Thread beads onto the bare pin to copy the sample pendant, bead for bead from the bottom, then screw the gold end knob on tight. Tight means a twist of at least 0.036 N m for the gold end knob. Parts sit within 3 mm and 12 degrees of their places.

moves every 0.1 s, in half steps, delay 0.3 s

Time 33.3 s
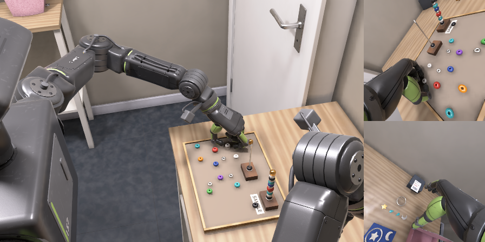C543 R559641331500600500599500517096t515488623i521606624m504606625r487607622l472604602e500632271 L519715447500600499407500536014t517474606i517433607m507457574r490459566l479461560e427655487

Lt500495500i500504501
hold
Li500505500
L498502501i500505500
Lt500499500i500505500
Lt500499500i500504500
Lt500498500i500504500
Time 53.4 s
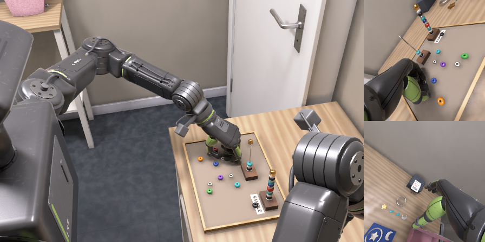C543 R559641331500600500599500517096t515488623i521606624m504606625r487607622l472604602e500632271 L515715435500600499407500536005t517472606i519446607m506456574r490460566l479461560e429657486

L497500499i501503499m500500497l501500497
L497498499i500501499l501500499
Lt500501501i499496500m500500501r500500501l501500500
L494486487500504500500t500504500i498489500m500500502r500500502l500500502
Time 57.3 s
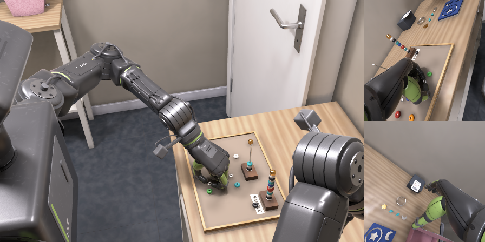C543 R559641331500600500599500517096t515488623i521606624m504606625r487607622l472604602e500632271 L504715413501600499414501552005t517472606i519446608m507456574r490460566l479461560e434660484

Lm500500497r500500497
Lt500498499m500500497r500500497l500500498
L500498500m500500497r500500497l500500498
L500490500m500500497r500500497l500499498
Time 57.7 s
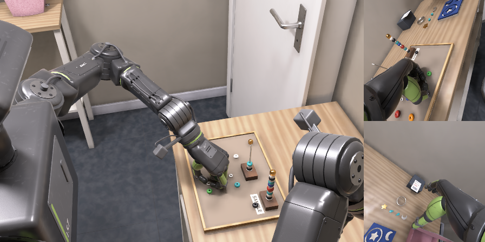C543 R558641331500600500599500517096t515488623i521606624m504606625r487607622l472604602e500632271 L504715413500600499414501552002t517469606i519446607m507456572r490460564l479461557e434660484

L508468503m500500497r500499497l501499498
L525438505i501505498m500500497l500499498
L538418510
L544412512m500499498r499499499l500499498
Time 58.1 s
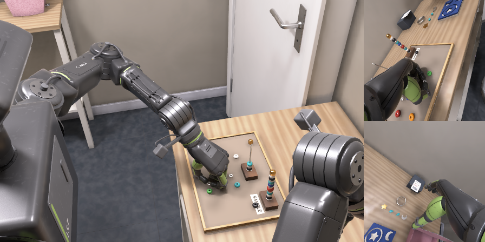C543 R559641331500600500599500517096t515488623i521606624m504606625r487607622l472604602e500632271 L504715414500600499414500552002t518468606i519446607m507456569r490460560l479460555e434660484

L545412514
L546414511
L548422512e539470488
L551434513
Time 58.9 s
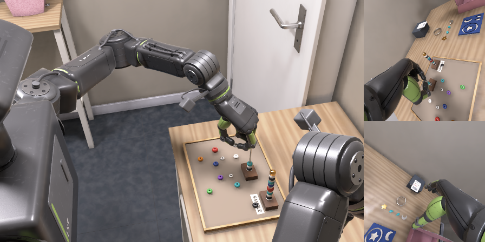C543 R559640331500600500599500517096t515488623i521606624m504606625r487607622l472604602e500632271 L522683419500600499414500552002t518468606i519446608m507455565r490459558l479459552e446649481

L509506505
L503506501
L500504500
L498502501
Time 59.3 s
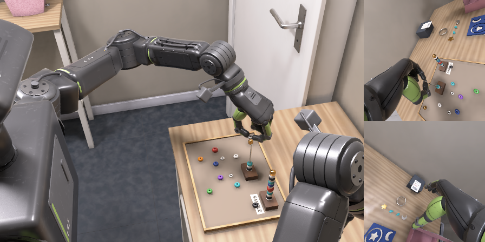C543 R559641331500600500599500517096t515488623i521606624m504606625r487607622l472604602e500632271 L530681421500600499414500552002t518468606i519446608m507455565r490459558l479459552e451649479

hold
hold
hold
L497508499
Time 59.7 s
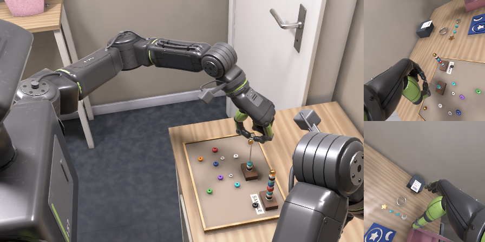C543 R559641331500600500599500517096t515488623i521606624m504606625r487607622l472604602e500632271 L531682422500600499414500552002t518468606i519446608m507455565r490459558l479459552e451650479

L496518497
L497518499
L499514498
L499512498
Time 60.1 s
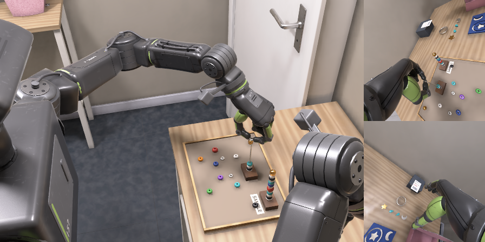C543 R559641331500600500599500517096t515488623i521606624m504606625r487607622l472604602e500632271 L531684422500600499414500552002t518468606i519446608m507455565r490459558l479459552e451650479

L497512499
L497516499t499499499r500499499
L497524499
L497534499
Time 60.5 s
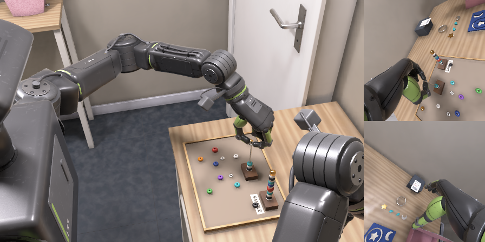C543 R559641331500600500599500517096t515488623i521606624m504606625r487607622l472604602e500632271 L531687421500600499414500552002t518468606i519446608m507455565r490459558l479459552e450652479

L497544499
L497548499
L497546499
L499534498
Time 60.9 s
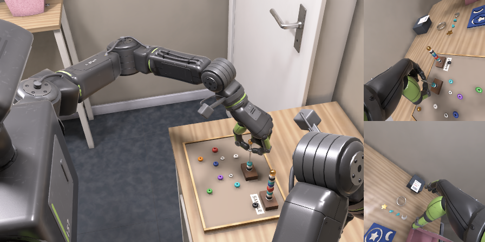C543 R559641331500600500599500517096t515488623i521606624m504606625r487607622l472604602e500632271 L531694421500600500414500552003t518469606i519446608m507455565r490458557l479458552e449654479

L499518498
L499506498
hold
hold
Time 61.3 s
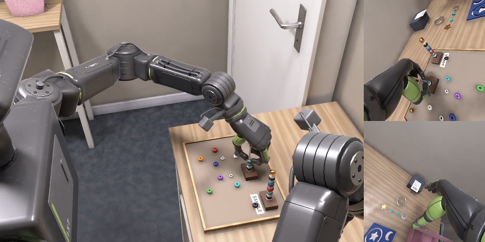C543 R559641331500600500599500517096t515488623i521606624m504606625r487607622l472604602e500632271 L531703421500600500414500552003t518469606i519446608m507455565r490458557l479458552e448658478

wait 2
Lt499500500i500502499
L497488499t500499500i500501500
L499454498t500502500i500498500e508476503
L499418498t500505501i500495500
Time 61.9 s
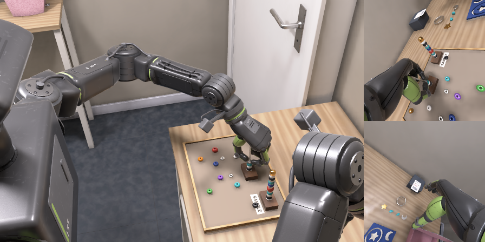C543 R559641331500600500599500517096t515488623i521606624m504606625r487607622l472604602e500632271 L531703421500600499414500552003t518469606i519446608m507455565r490458557l479458552e448658478

L497402499t499508499i498485499m500500502r500500502l500501502
L491406504t499506500i498488500m500501505l500502503
L469444528501496502500t500501500m500500506r500502506l501502503
L444488554500492500500m500500506r500501504l501502503
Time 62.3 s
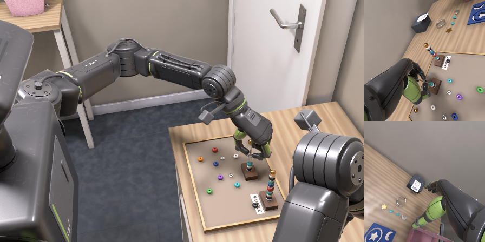C543 R559641331500600500599500517096t515488623i521606624m504606625r487607622l472604602e500632271 L531695421500600499414500552005t517470607i519445608m507455565r490458557l479458552e449654479

L438534560500488500500m499501505r500500504l501502503
L447562551500488500500r500500502l500500502
L453576541499490503500r500500502l500500502
L456574537500490500500r500500502
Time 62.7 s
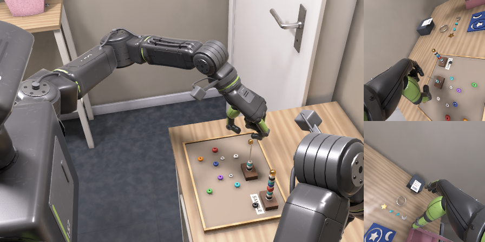C543 R559641331500600500599500517096t515488623i521606624m504606625r487607622l472604602e500632271 L525683427500600500413500549015t517475607i517433608m507456571r490459562l479461555e443649483

L458570536500488500500r500500502l500500502
L463564534500490500500
L475550526500494500500r500501501
L487534513500496500500
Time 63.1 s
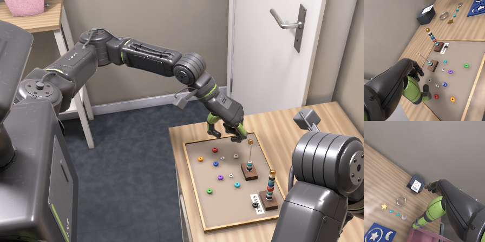C543 R559641331500600500599500517096t515488623i521606624m504606625r487607622l472604602e500632271 L515698437500600500409500541014t517474607i517433608m506457574r490459564l479462558e428651488

L496520504
L497510499
L499502498
hold
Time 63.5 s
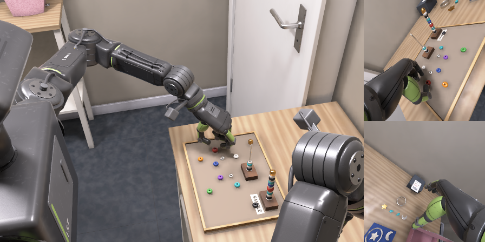C543 R558641331500600500599500517096t515488623i521606624m504606625r487607622l472604602e500632271 L509709443500600499407500536014t517474607i517433608m506457574r490460566l479461559e421651489

hold
L497512499
L498526501e504502498
L498524501
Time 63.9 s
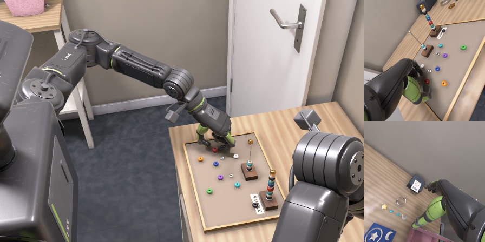C543 R559641331500600500599500517096t515488623i521606624m504606625r487607622l472604602e500632271 L509711443500600499407500536014t517474607i517433608m506457574r490460566l479461559e421652489

L499510498
hold
hold
hold
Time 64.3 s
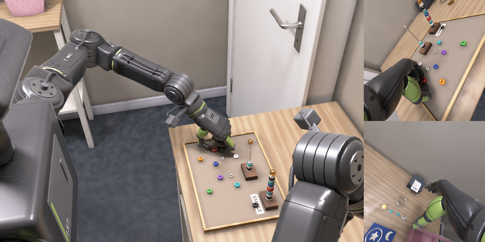C543 R559641331500600500599500517096t515488623i521606624m504606625r487607622l472604602e500632271 L509715443500600499407500536014t517474607i517433608m506457574r490460566l479461559e421652489

Lt500495500i500505501
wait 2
L497502499i501505500
Lt501498500i501505500
Lt500502500i501505500
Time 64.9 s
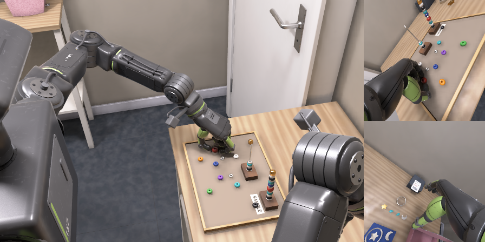C543 R559641331500600500599500517096t515488623i521606624m504606625r487607622l472604602e500632271 L509715443500600499407501536010t517471607i517435608m506457574r490460566l479461559e421652489

Lt500504500i500505500
L497498499t500500499i500501499
L497490499t501495498i500502498m500500498r500500497l500499498
L505468491500502500500i500501499m501500497l501500497
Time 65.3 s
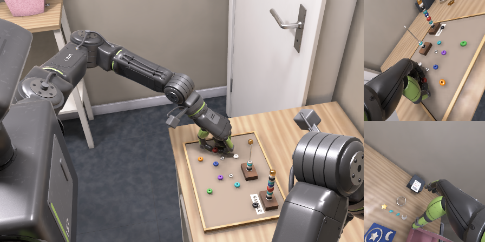C543 R558641331500600500599500517096t515488623i521606624m504606625r487607622l472604602e500632271 L509715443500600499407501536005t517469607i518440608m506457574r490460566l479461559e421652489

L517436480500506500500i500502499r500500497l501499497
L529418468500508500500t500497499i501503499m500500497r500500497l501499497
L537414462500510500500i501504498m500500497r500500497
L540414458500512500500m500500497r500500497l500500498
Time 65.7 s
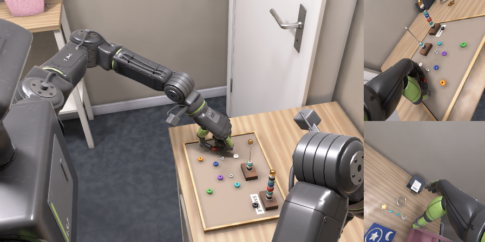C543 R559641331500600500599500517096t515488623i521606624m504606625r487607622l472604602e500632271 L510713443500600499407500536004t518468606i518441607m506457572r490460564l479461558e422652489

L539416461500512500500m500500497r500500497l500500498
L538424459502510499500e564484482
L540434455502510499500m500499497r500499498l500499498
L537454457500508500500
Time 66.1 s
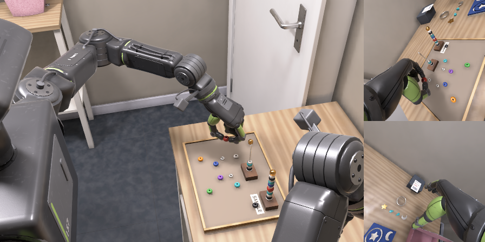C543 R559641331500600500599500517096t515488623i521606624m504606625r487607622l472604602e500632271 L517695435500600499410500543003t518467606i519441607m506457569r490460561l479460555e431651487

L533476463500506500500
L526496472500504500500m500499499r500499499
L517506480
L508508489
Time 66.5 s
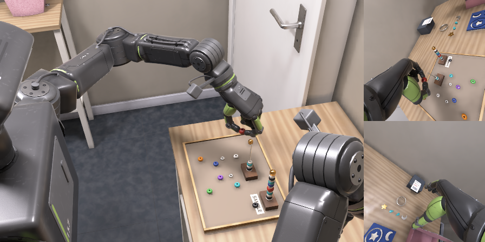C543 R559640331500600500599500517096t515488623i521606624m504606625r487607622l472604602e500632271 L526681427500600500413500550003t518467606i519441607m506456565r490459558l479459552e445648482

L501506497
L497502499
L497500499
hold
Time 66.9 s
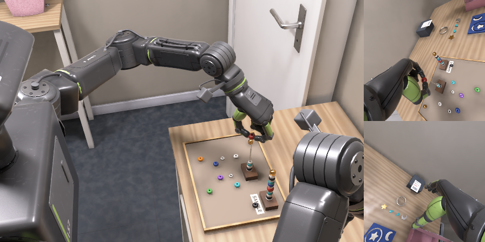C543 R559641331500600500599500517096t515488623i521606624m504606625r487607622l472604602e500632271 L530682422500600500414500551004t518467606i519441607m506455564r490459557l479459552e450649479

hold
L497508499500502500500
L496518497
L497518499
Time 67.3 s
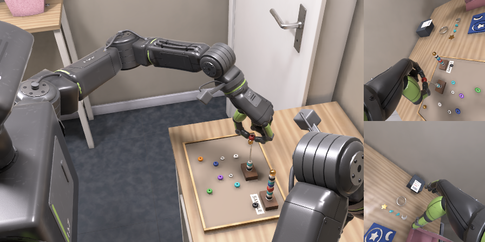C543 R559641331500600500599500517096t515488623i521606624m504606625r487607622l472604602e500632271 L530683422500600500414500551004t518467606i519441607m506455564r490459557l479459552e450650479

L499512498
L499510498
L497512499
L497516499
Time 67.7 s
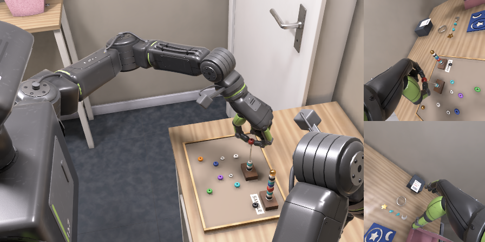C543 R559641331500600500599500517096t515488623i521606624m504606625r487607622l472604602e500633271 L530686422500600500415500552004t518467606i519441607m506455564r490459557l479459552e450651479

L498524501
L498532501
L498540501
L500542500
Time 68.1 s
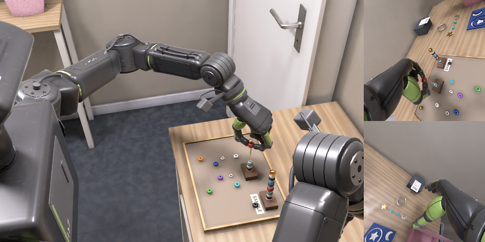C543 R559641331500600500599500517096t515488623i521606624m504606625r487607622l472604602e500632271 L530690422500600500415500552004t518467606i519441607m506455564r490459557l479459552e449652479

L499540498
L499530498
L498518496
L499506498
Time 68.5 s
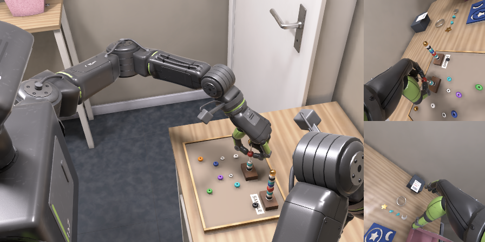C543 R559641331500600500599500517096t515488623i521606624m504606625r487607622l472604602e500632271 L530699422500600500415500552004t518467606i519441607m506455564r490459557l479459552e448656479

hold
L497498499
L497498499
hold
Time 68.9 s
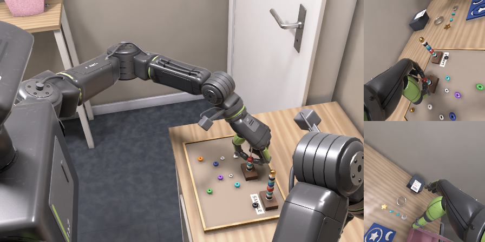C543 R559641331500600500599500517096t515488623i521606624m504606625r487607622l472604602e500632271 L531703422500600499415500552004t518467606i519441607m506455564r490459557l479459552e448658479

hold
Li500504499r500499500
L497488499t500499500i500501500
L495452498t500501500i500499500r500501500
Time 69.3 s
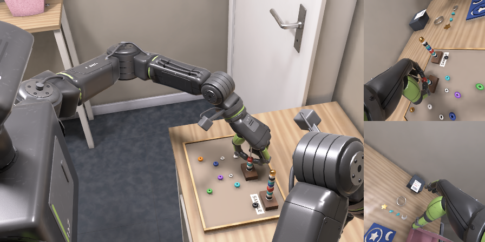C543 R559641331500600500599500517096t515488623i521606624m504606625r487607622l472604602e500632271 L530703422500600500415500552004t518467606i519441607m506455564r490459557l479459552e448658479

L495414498t500504500i500497499r500501500
L496394500t500506500i500495499e510456502
L491400504t499507500i499492500m500501504r500500503l500501503e506456504
L469446522t499504500i499495500m500501507r500500504
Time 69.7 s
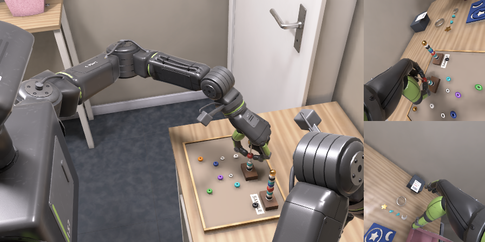C543 R559641331500600500599500517096t515488623i521606624m504606625r487607622l472604602e500633271 L530696422500600499415500552005t518468606i518439608m506455564r490459558l479459552e448656479

L443506542t499501500m500501507r500501503
L438540551m500500506r500500502l501502503
L443554548r500500502l501502503
L454568538r500500502
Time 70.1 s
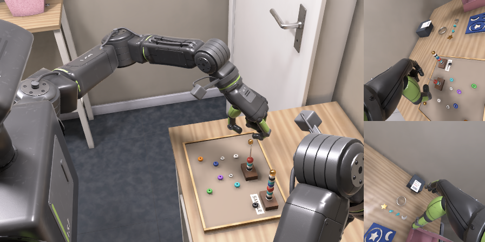C543 R559641330500600500599500517096t515488623i521606624m504606625r487607622l472604602e500632271 L526681425500600500415500552015t517475606i517433607m507456569r491459561l478460555e447649481

L466578526r499500502
L482578513m500500501r499500502l500499501
L493572504r500500502
L497554499r500500502l500499501
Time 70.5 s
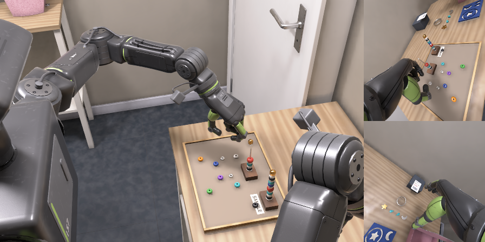C543 R558640331500600500599500517096t515488623i521606624m504606625r487607622l472604602e500632271 L515694435500600499415500552014t517474606i517433607m507456574r491459563l479462558e431650487

L498536496
L499518498l500500501
L500508500
hold
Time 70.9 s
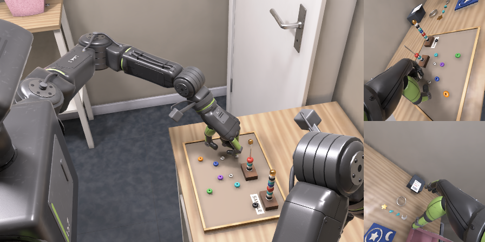C543 R559641331500600500599500517096t515488623i521606624m504606625r487607622l472604602e500632271 L513709436500600499415500552014t517474606i517433607m507456574r490459565l479461559e428654487

hold
hold
L501512497
L500526496
L498524496
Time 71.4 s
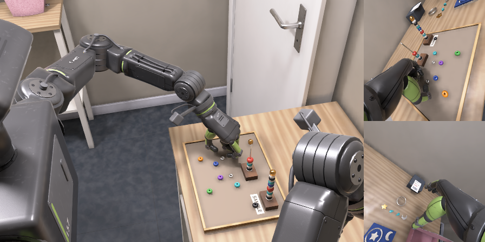C543 R559641331500600500599500517096t515488623i521606624m504606625r487607622l472604602e500632271 L513711436500600500415500552014t517474606i517433607m507456574r490459566l479461559e428655487

L500510500
L500502500
Li500500501
hold
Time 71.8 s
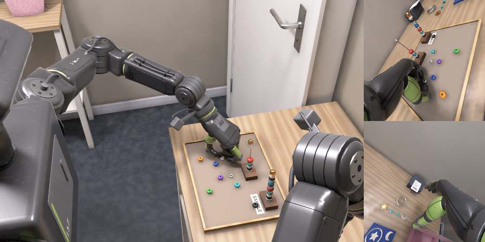C543 R559641331500600500599500517096t515488623i521606624m504606625r487607622l472604602e500632271 L514715436500600499415500552014t517474606i517433607m507456574r490459566l479461559e428656486

hold
Lt500495500i500504501
hold
Lt501496500i501505500
Lt501498500i501505500
Li500505500
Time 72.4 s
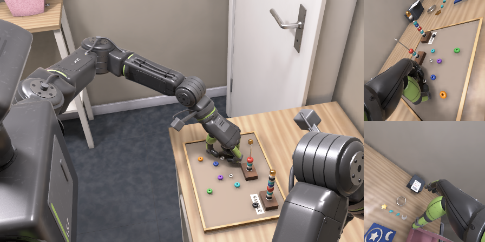C543 R559641331500600500599500517096t515488623i521606624m504606625r487607622l472604602e500632271 L514715436500600499415500552013t517473606i517434607m507456574r490459566l479461559e429657486

Lt500502500i500504500
Lt499504500i500504500
Lt500503500i501504500
Lt500502500i501504500
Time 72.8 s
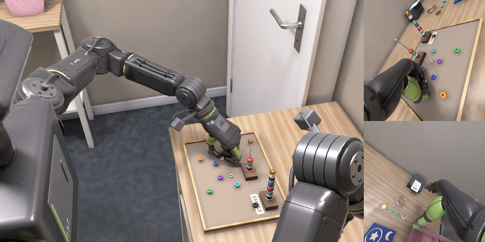C543 R559641331500600500599500517096t515488623i521606624m504606625r487607622l472604602e500632271 L514715436500600499415500552006t518469606i518439607m507456574r490459566l479461559e429657486

Li500504500
L497498499i500504501
Li500504501
Lt500499500i500499500
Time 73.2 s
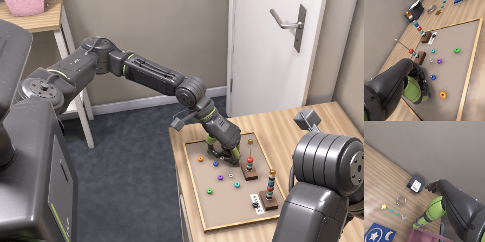C543 R559641331500600500599500517096t515488623i521606624m504606625r487607622l472604602e500632271 L514715436500600499415500552007t517472606i519443607m507456574r490459566l479461559e429657486

Lt500496499i500502498m500500499r500500499l500499499
Lt500495499i500503498m500500497r500500497l501500497
hold
Lm500500497r500500497l501500497
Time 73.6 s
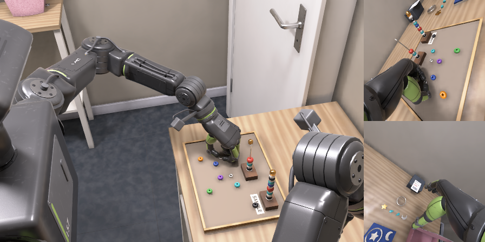C543 R559641331500600500599500517096t515488623i521606624m504606625r487607622l472604602e500632271 L514715436500600499415500552004t517471606i519446607m507456574r490459566l479461559e429657486

Li501504498m500500497r500500497l500500497
Lm500500497
Lm500500497r500500497l500499498
hold
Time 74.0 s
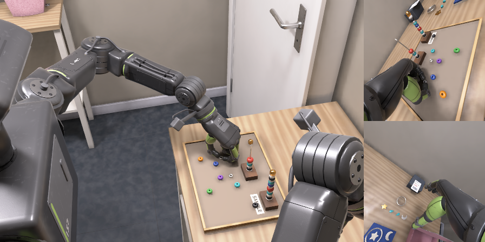C543 R558641331500600500599500517096t515488623i521606624m504606625r487607622l472604602e500632271 L514715436500600500415500552002t517469606i519446608m507456571r490460562l479461556e429657486

Lm500500497r500499498l500499499
hold
Lm500500497r500499498l500499499
hold
hold
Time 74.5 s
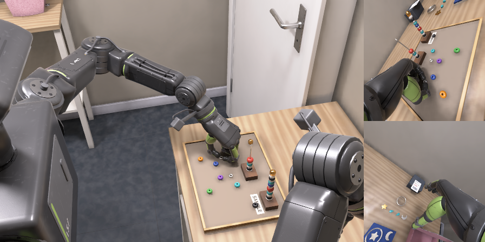C543 R558641331500600500599500517096t515488623i521606624m504606625r487607622l472604602e500632271 L514715436500600500415500552002t518469606i519446608m507456567r490459559l479460553e429657486

L499492498
L499478498
L499442498e500476504
L498410496
L505398491
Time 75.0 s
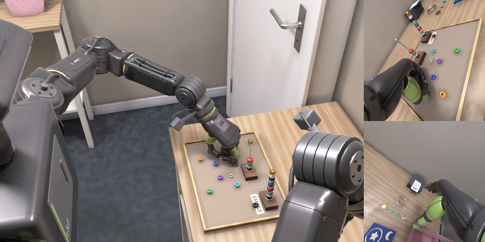C543 R559641331500600500599500517096t515488623i521606624m504606625r487607622l472604602e500632271 L514715436500600500415500552002t517469607i519446608m507456564r490458558l478459552e429656486

L515400481
L532406471
L545418464
L550444457
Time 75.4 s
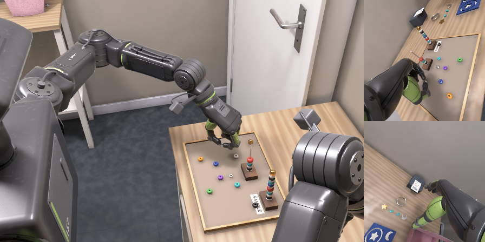C543 R558641331500600500599500517096t515488623i521606624m504606625r487607622l472604602e500632271 L514699435500600500415500552002t517469607i519446608m507456564r490458558l478459552e429651487

L549466456
L541486462
L531498472e536498482
L517506485
